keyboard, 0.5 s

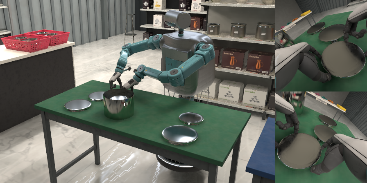R -164 788 2064, 17 96 -22, -79 0 -61, 44, tips 14 6 124, 15 86 126, 6 44 74. L -87 789 1966, -17 96 21, 79 0 62, 42, tips 14 -8 124, 15 -86 125, 6 -44 74. Base. Camera 803, 0 36 93, 100 1 0

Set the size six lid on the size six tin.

R> d2 s3 x15 thumb 0 6 0 index 0 -5 0 middle 0 0 -7 L> a2 w3 x15 thumb 1 -8 -1 index 1 8 0 middle 0 0 -7
